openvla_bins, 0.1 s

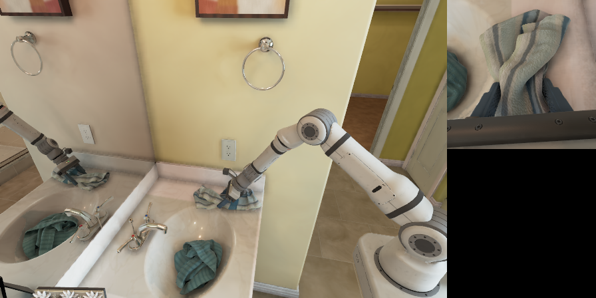R -11 243 1145, -61 63 48, 15 -50 85, 62. Camera 1694, 0 -86 -51

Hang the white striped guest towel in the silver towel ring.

128 128 128 128 128 128 132
